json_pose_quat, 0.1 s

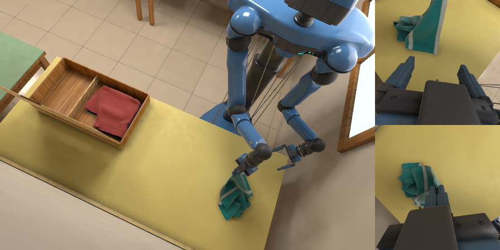R 603 32 230, 34 -19 -92, -55 -84 -3, 6. L 426 230 170, 51 -64 -57, -78 -63 0, 94. Base. Camera 957 -205 1403, -39 -7 -92, -38 92 9
{"right": {"position": [0.603, 0.032, 0.230], "rotation": [0.044, 0.938, -0.283, 0.196], "gripper": 0.006}, "left": {"position": [0.426, 0.230, 0.170], "rotation": [0.199, 0.799, -0.384, 0.417], "gripper": 0.094}, "base": [0.000, 0.000, 0.000]}

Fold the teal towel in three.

{"right": {"position": [0.605, 0.031, 0.261], "rotation": [0.055, 0.940, -0.236, 0.240], "gripper": 0.007}}
